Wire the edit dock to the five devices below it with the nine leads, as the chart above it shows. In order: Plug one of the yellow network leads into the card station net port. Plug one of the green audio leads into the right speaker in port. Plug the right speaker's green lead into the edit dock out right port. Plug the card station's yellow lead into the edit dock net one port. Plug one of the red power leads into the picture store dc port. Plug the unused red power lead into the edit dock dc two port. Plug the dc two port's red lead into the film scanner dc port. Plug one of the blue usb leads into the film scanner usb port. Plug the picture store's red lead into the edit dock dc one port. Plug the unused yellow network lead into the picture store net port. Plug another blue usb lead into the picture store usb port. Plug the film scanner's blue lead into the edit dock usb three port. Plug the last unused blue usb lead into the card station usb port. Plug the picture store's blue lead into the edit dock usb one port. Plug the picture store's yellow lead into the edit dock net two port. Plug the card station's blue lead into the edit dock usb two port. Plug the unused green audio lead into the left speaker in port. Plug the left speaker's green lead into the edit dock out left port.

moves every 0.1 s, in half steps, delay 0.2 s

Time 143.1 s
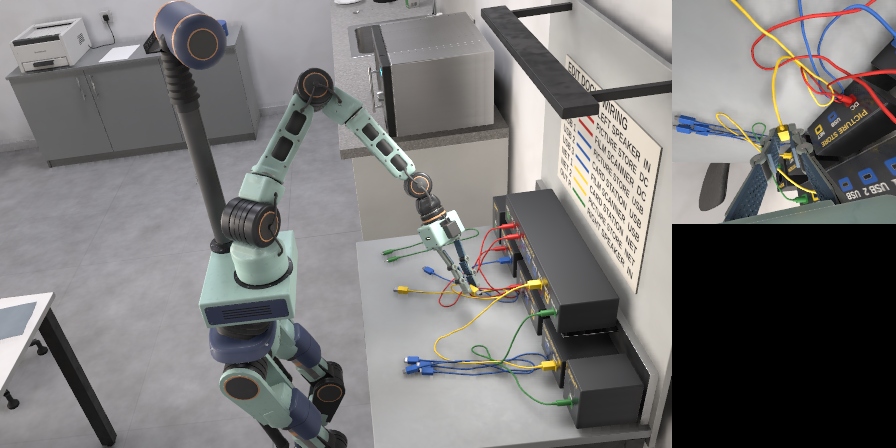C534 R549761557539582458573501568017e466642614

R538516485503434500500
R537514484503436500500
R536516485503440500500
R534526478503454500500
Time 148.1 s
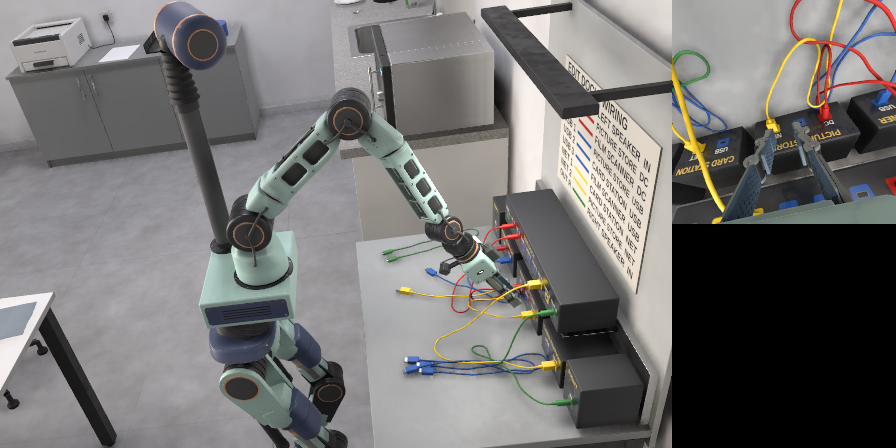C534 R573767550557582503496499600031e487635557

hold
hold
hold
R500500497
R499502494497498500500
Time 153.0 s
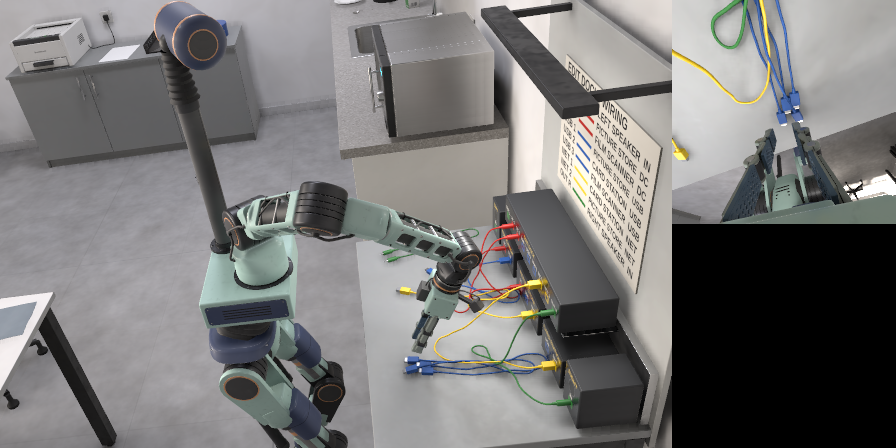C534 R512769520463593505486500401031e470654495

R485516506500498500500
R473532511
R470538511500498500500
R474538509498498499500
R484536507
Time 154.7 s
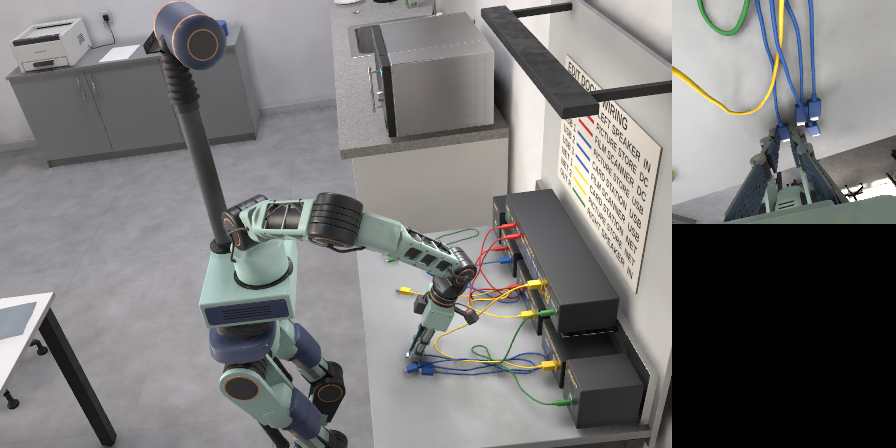C534 R510784526463593504488500401017e476661495

R500476497
R500448500500506500500
R501444521500526500500
R504460539500548500500
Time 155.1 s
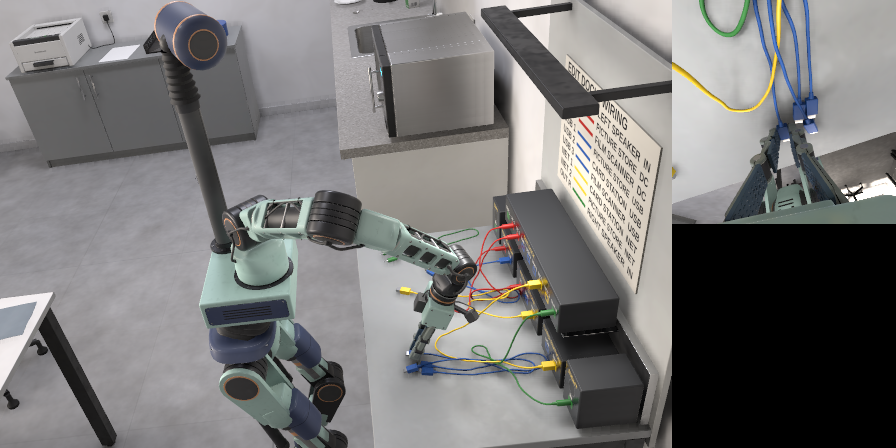C534 R510782525463593504488500401017e475660495

R505478551502562501500e484484497
R506488555502566501500e485488496
R513492550500566500500
R518492547500566500500
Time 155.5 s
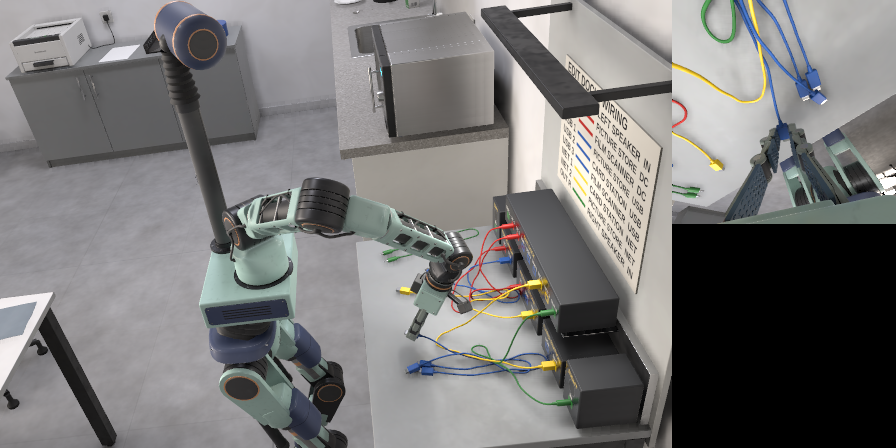C534 R511773534467593518452500412017e471653496

R527492543503568500500
R536492538503568500500
R546494533500568500500
R552494528500566500500
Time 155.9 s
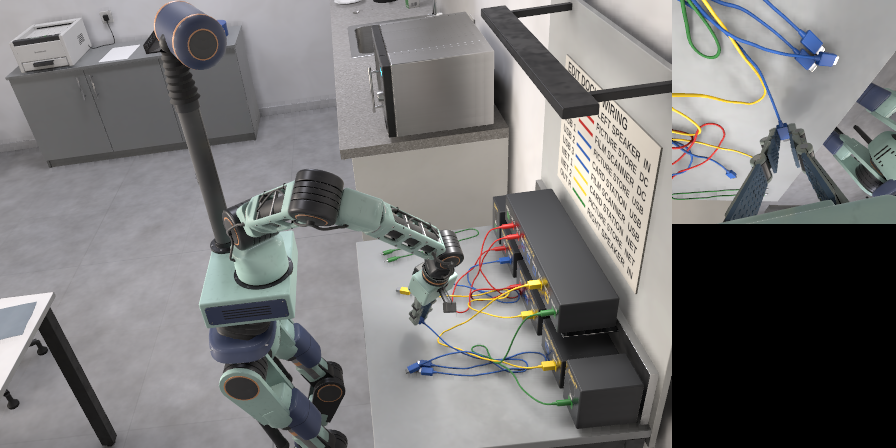C534 R516771544480593532415500447017e469649497

R558492525500566500500
R560492522500568500500
R562494523500568500500
R561494520498566499500
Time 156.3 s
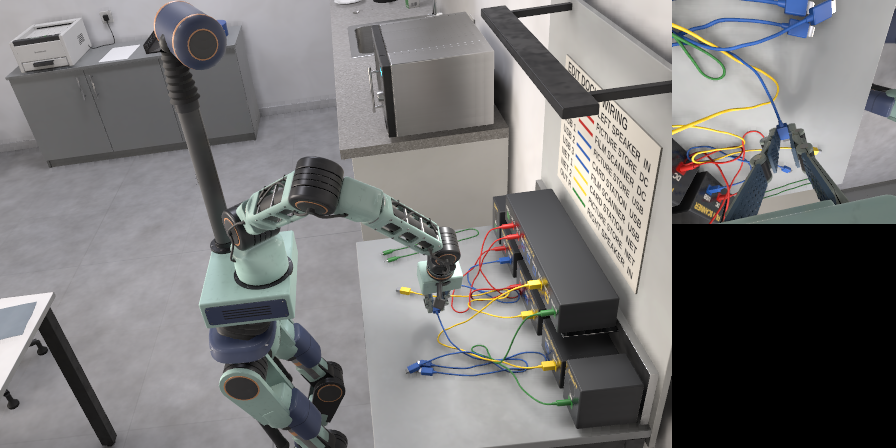C534 R528770550498593537400499496017e469645501

R560494516498566499500
R558496515500566497500
R558496512501568498500
R555498509500568500500
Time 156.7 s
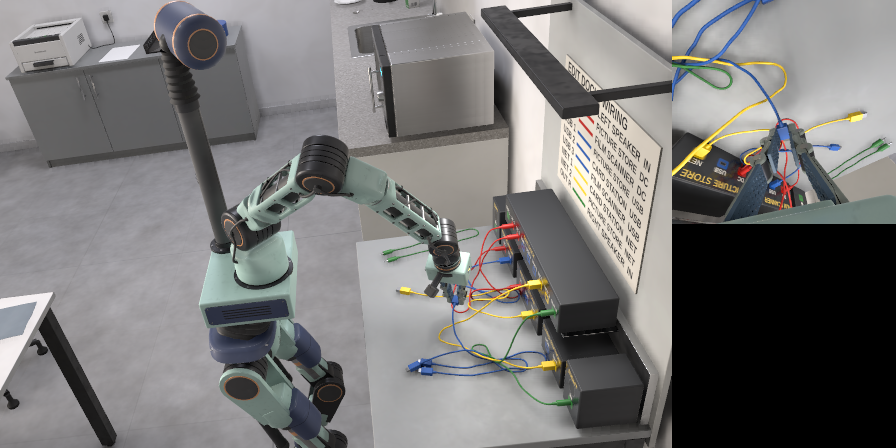C534 R541768554516593533411500545017e473639510

R553500508498568499500
R552500507498566499500
R551500504500568500500
R550502503498566499500
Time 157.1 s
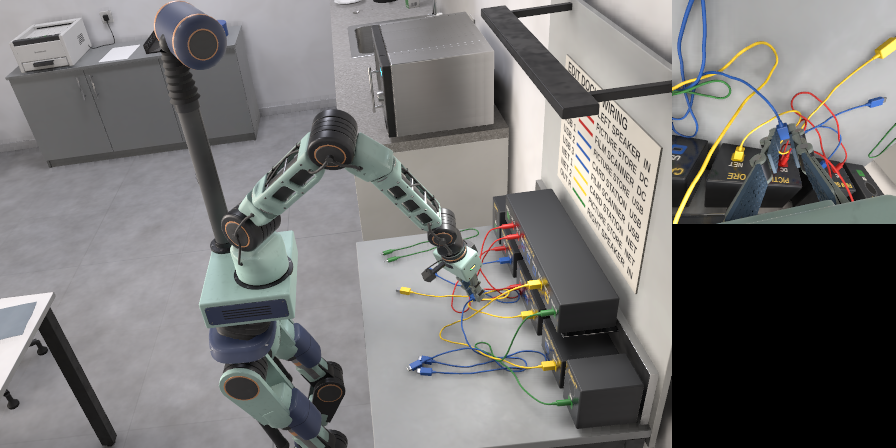C534 R553768556532592521445500583017e479634526

R549510504498562499500
R546518504498554499500
R547526503498534499500
R543530502
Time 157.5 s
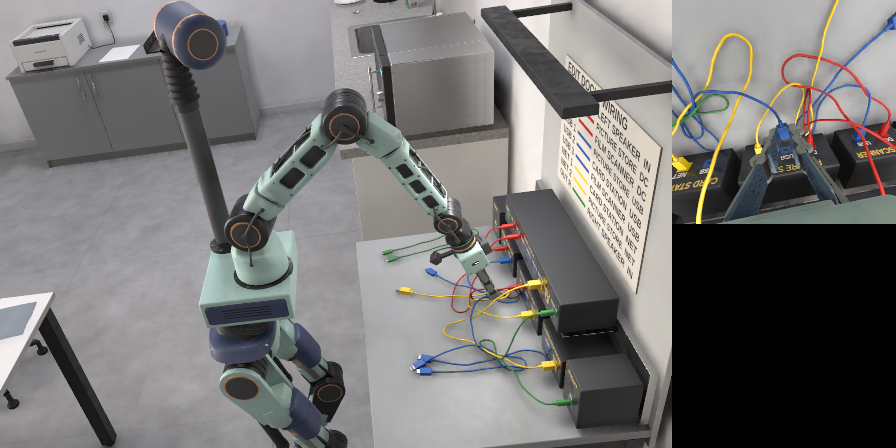C534 R564769557538592505489499599017e485633549

R528524500
hold
hold
hold
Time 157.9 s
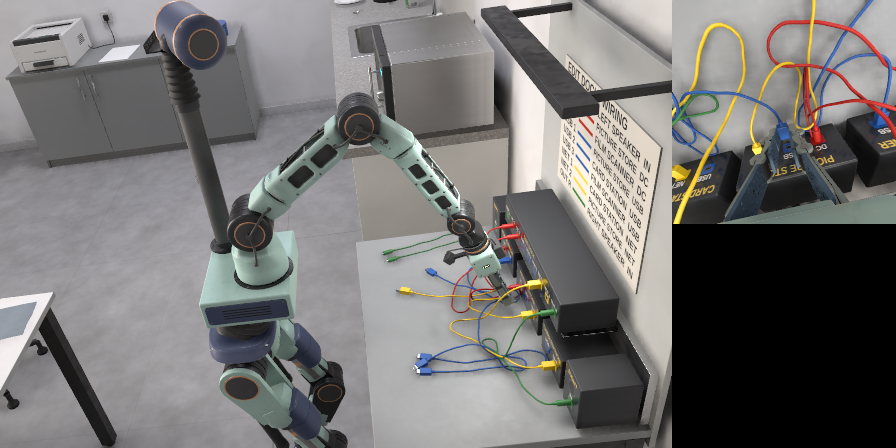C534 R572775557539592500499500600017e492640559

R511502499
R524504499
R527504499499500502500
R527504499
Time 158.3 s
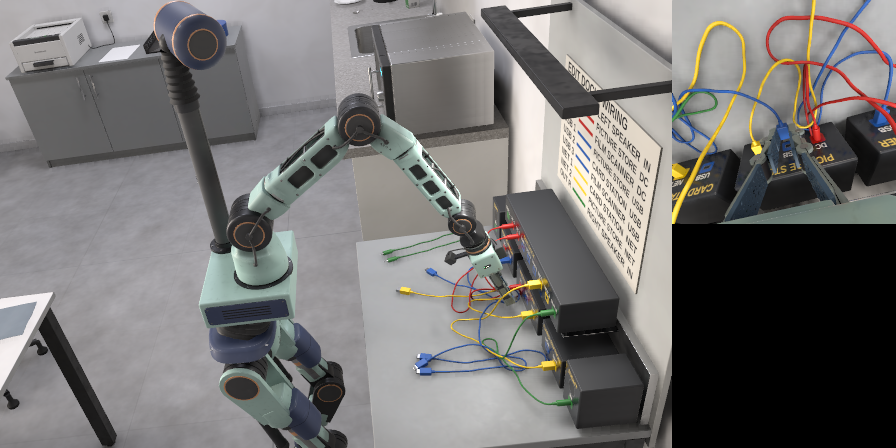C534 R573775557539592501499500600017e492640559

R518504500
R516506500
R516504500
R518502500
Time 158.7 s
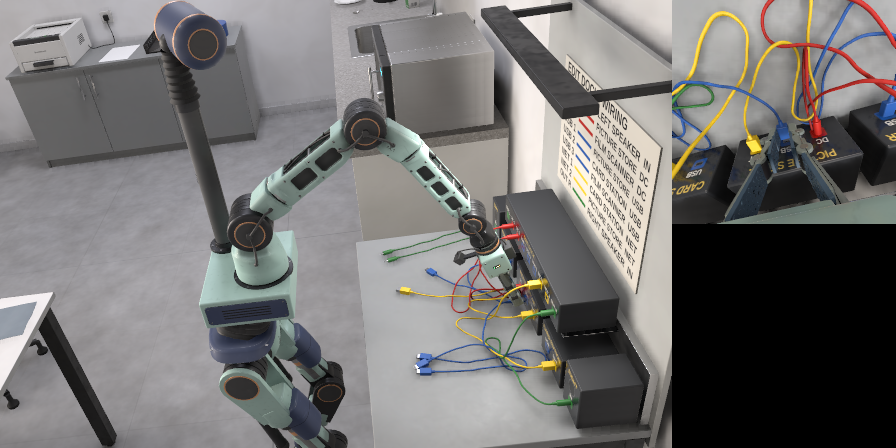C534 R578776557538592500499500600017e495644560

R516500500
hold
hold
R520500501
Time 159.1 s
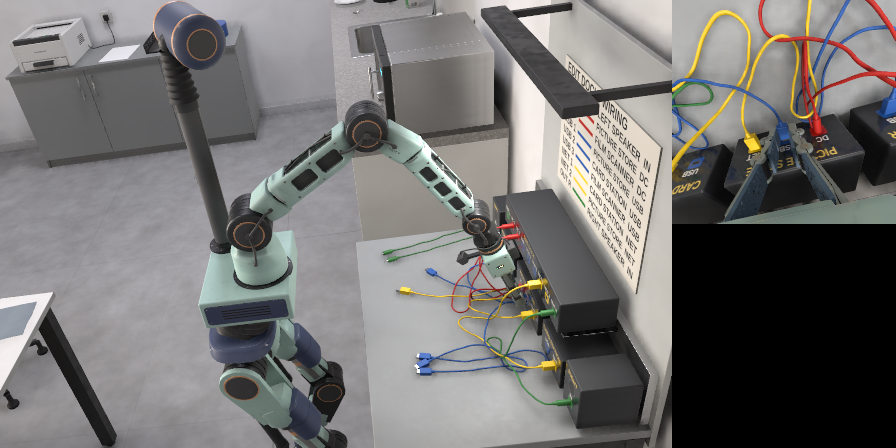C534 R580776557538593500499500600017e496645560

R526500501
R526502501
hold
R510502501
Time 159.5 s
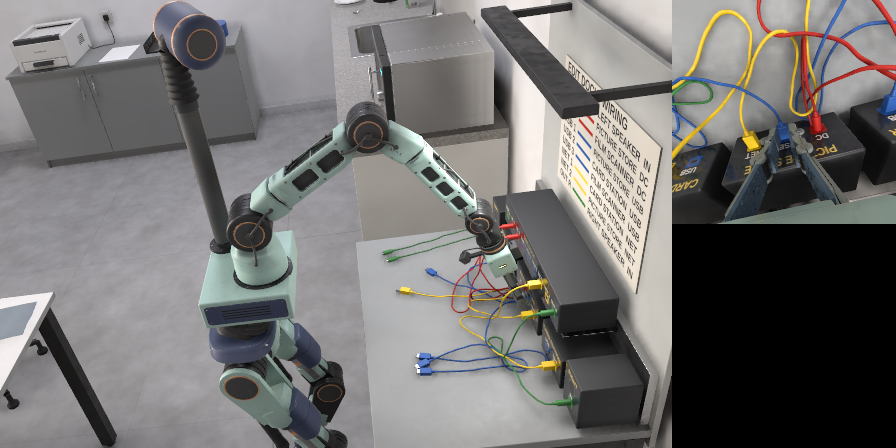C534 R581776557537593500499500600017e496646560

R503500500
R500500500
R497500500
R497500500
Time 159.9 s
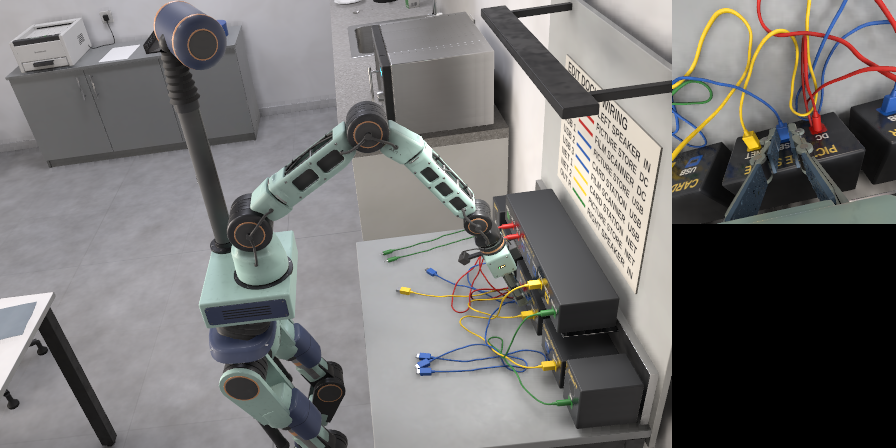C534 R581776557538592500499500600017e496646560

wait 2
R497500500500500500510
R497500500500500500507
R493500499
R487500500499500502492
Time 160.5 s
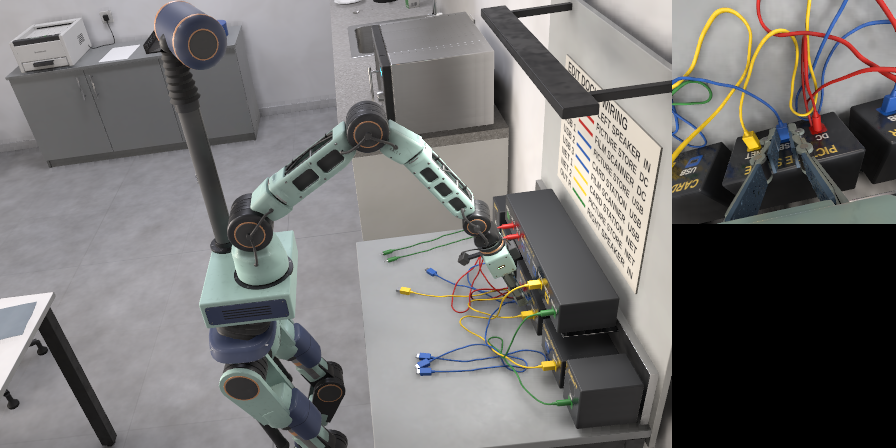C534 R581776557539592500499500600017e496645560

R490500499500500500491
R493500499502500501491
R494500501500500503491
hold
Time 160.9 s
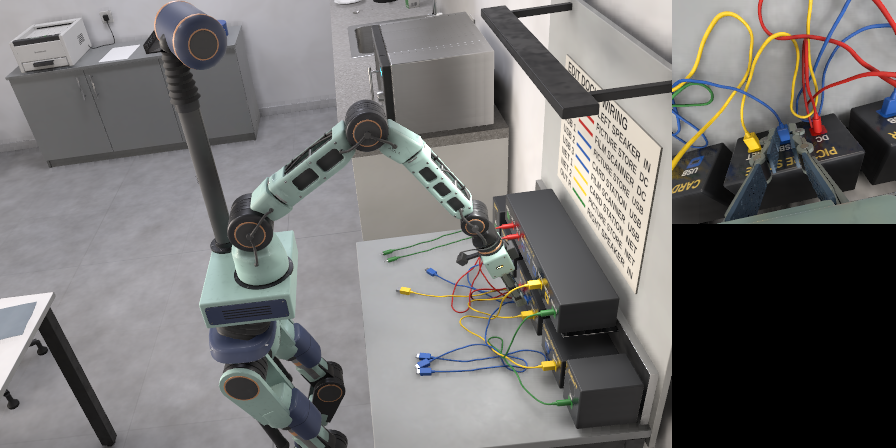C534 R580776557540592500499501600018e495645560

R500500500
R506500499
R512500502
R517500501
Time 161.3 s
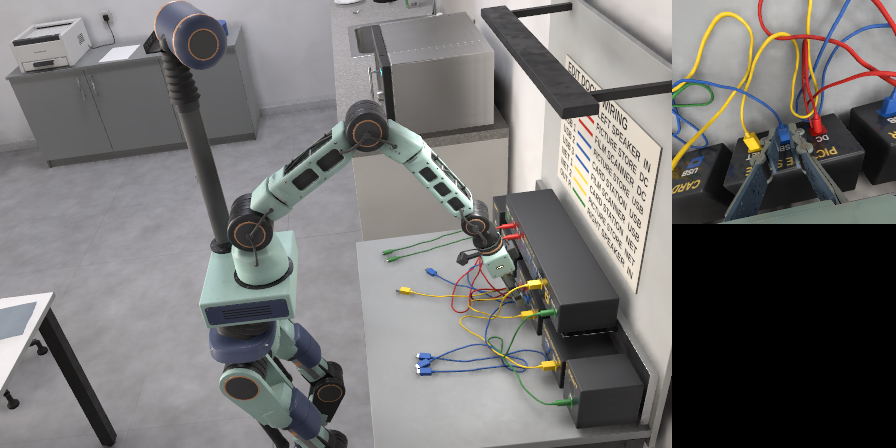C534 R580776557539592500499501600017e495645560

hold
hold
R507502501
R500500500
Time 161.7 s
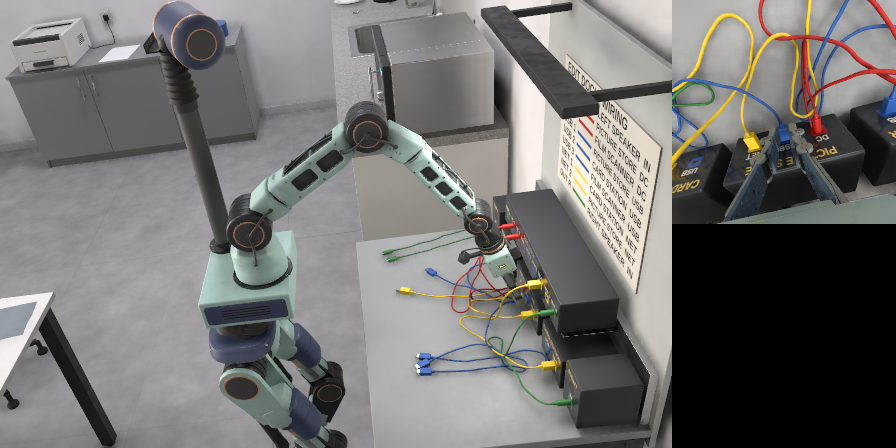C534 R580776557537593500499501600017e496646560

R494500501
R493500499
hold
hold
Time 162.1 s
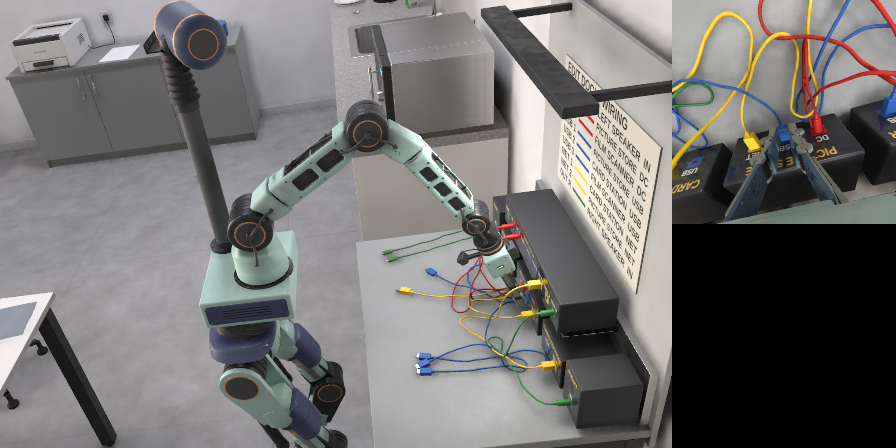C534 R580776557539592500499501600017e495645560

R496500502500500500510
R499500502
hold
hold
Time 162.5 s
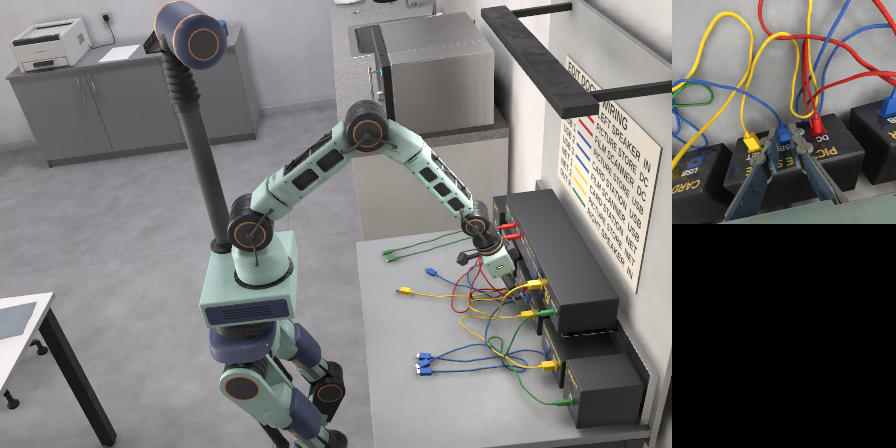C534 R580776557539592500499501600019e495645560

hold
hold
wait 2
R493476499
R483452502500498500473
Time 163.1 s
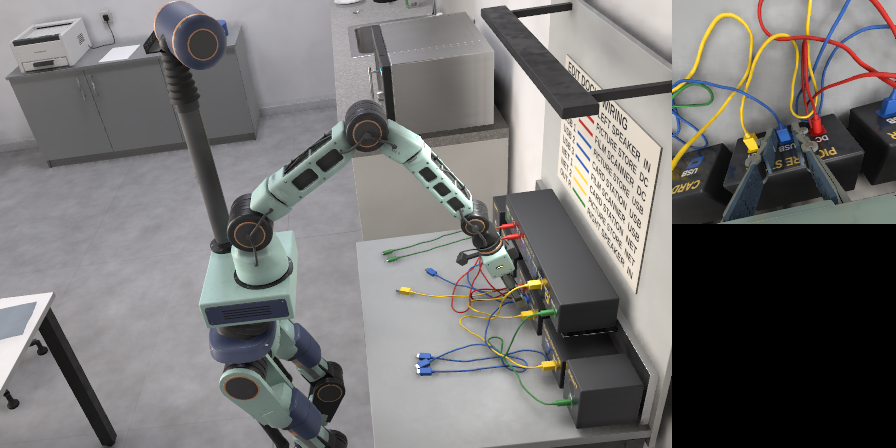C534 R580776557539592500499501600027e495645560

R473430514500480500500
R469420528502462501500
R465412536502448501500
R461412540502440501500
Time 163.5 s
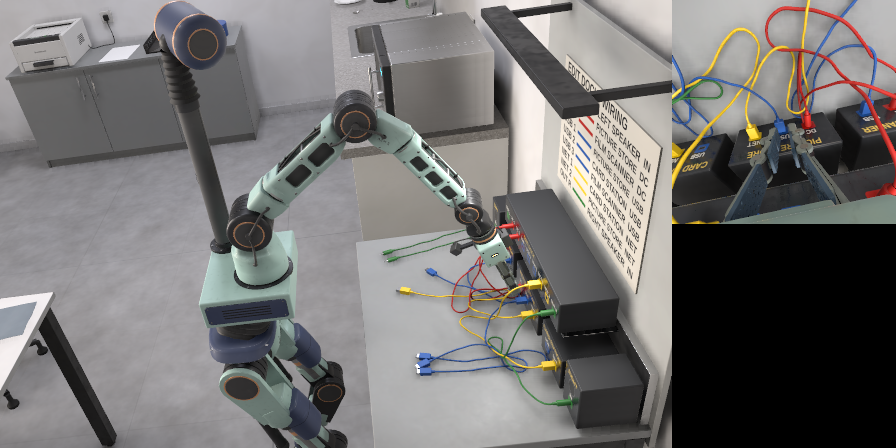C534 R576765560539592504489501599011e490638558

R460412545500436500500
R457418545499436502500
R457438545500436503500
R457460545503434503500
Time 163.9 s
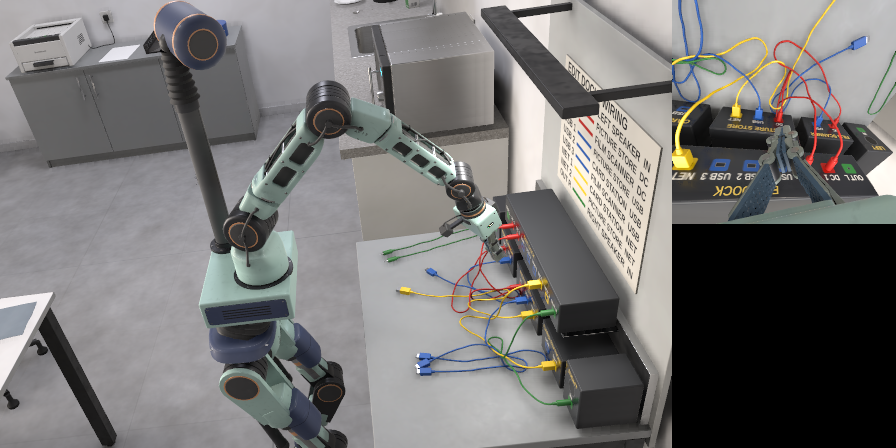C534 R567746568533592520447501585000e477627546

R456484547502432501500
R455502548502432501500
R456508547502434501500e517518480
R456508544502436501500
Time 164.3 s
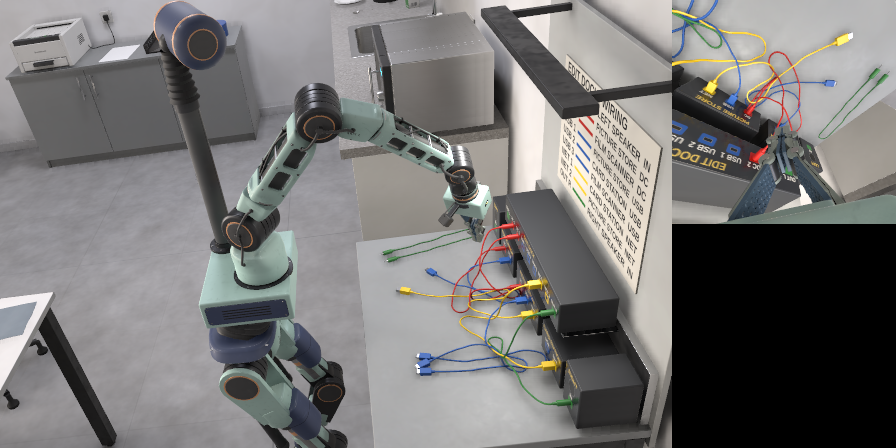C534 R557739578519593532413501549000e473625538

R454508545502434501500
R456510544502436501500
R456510544500436500500
R454510545500434500500
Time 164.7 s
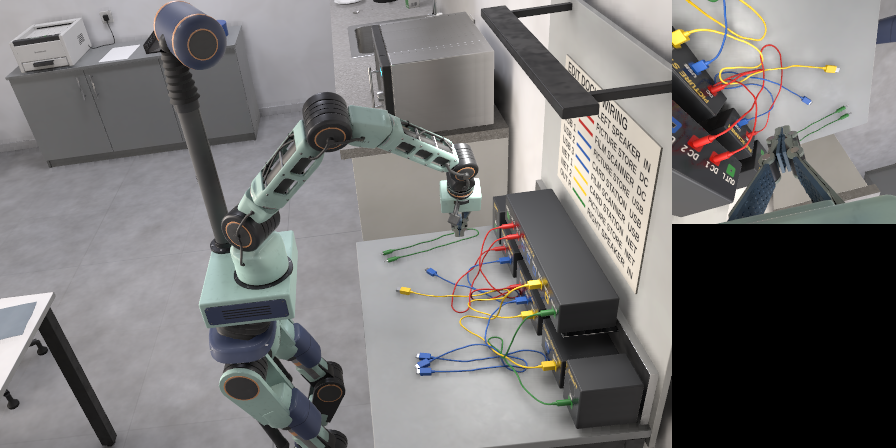C534 R548740587503593537400500508000e477629535

R453510544500436500500
R458516541500440500500
R466540531500452500500
R476568522500468500500
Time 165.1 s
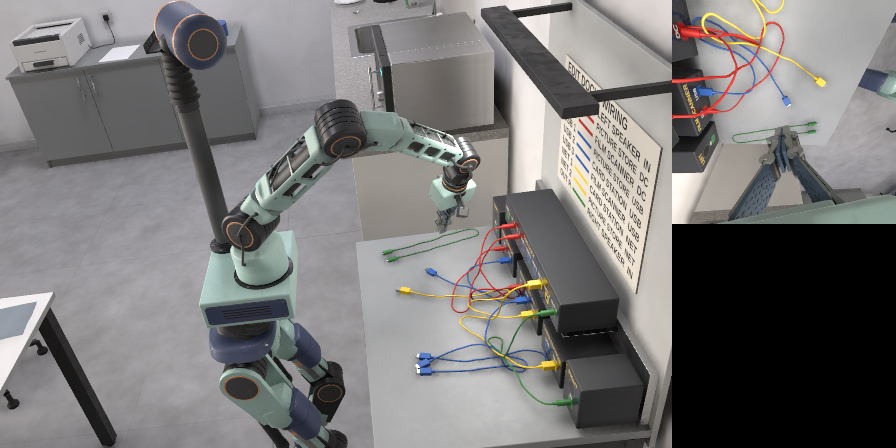C534 R538743597485593534409500460000e482634536

R490584509502484501500
R497590503500496500531
R500582500
R500562500
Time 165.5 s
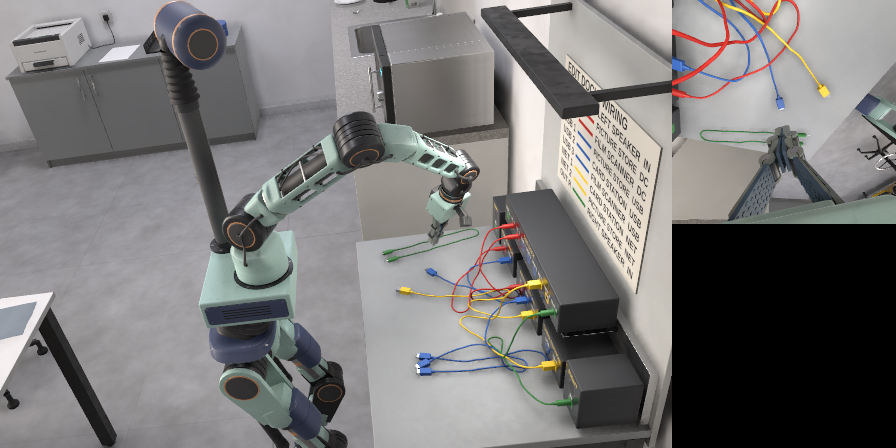C534 R533758602476593529423500436000e491642538

R500534500
R501510498
hold
hold
